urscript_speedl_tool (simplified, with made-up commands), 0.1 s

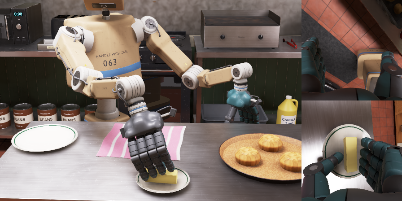R 18 641 1166, 33 86 -38, -19 -34 -92, 44, tips 0 -37 180, 43 33 183, 14 33 183, -14 33 183, -43 33 183. L 409 785 1827, 0 100 1, -75 0 -66, 156, tips 0 97 180, 43 -93 183, 14 -93 183, -14 -93 183, -43 -93 183. Camera 1592, 0 34 94, 100 1 0

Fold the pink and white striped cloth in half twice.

right: speedl(in_tool([0.000, 0.000, 0.000, 0.00, 0.00, 0.00]), a=5)
right: rq_move(182)
right: set_thumb([0.000, 0.000, 0.000])
right: set_index([0.000, 0.000, 0.000])
right: set_middle([0.000, 0.000, 0.000])
right: set_ring([0.000, 0.000, 0.000])
right: set_little([0.000, 0.000, 0.000])
left: speedl(in_tool([0.000, 0.000, 0.000, 0.00, 0.00, 0.00]), a=5)
left: rq_move(0)
left: set_thumb([0.000, 0.000, 0.000])
left: set_index([0.000, 0.000, 0.000])
left: set_middle([0.000, 0.000, 0.000])
left: set_ring([0.000, 0.000, 0.000])
left: set_little([0.000, 0.000, 0.000])
